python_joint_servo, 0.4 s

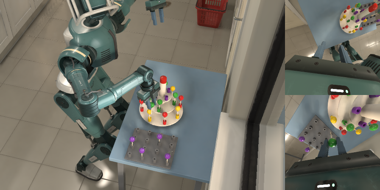R joints 106 52 -99 119 -87 82 -92, 427 -186 196, 18 6 -98, 37 92 12, 26. L joints 113 83 -65 133 -59 97 -144, 294 259 353, 31 -29 -91, -42 -90 15, 44. Torso joints 333. Base. Camera 821 -1385 1577, -24 65 -72, 93 36 2
right.servo_j([1.850, 0.915, -1.719, 2.071, -1.525, 1.432, -1.601])
right.gripper.move(0.026)
left.servo_j([1.976, 1.446, -1.132, 2.323, -1.024, 1.687, -2.508])
left.gripper.move(0.044)
torso.move(0.333)
base.move(0.000, 0.000, 0.000)

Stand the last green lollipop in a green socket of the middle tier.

right.servo_j([1.865, 0.676, -1.694, 2.146, -1.512, 1.421, -1.288])
right.gripper.move(0.001)
left.servo_j([1.972, 1.450, -1.134, 2.327, -1.028, 1.682, -2.510])
torso.move(0.334)
